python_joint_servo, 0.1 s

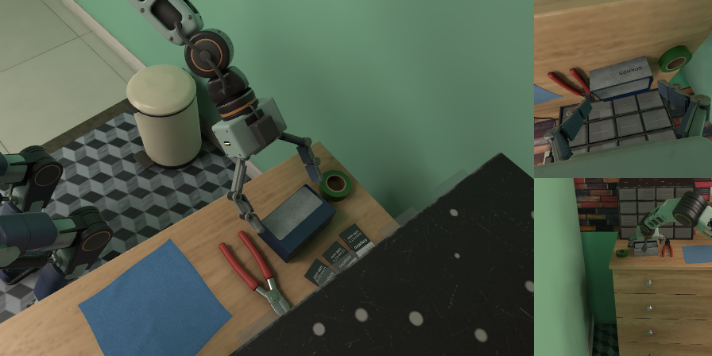R joints 15 53 -46 88 2 18 52, 427 -591 67, 0 -71 -70, 100 0 0, 134. Torso joints 218. Camera 143 -766 661, 41 34 -84, 72 -69 7
arm.servo_j([0.264, 0.927, -0.801, 1.533, 0.026, 0.316, 0.900])
arm.gripper.move(0.134)
torso.move(0.218)

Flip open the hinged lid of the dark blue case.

arm.servo_j([0.270, 0.935, -0.796, 1.528, 0.029, 0.308, 0.901])
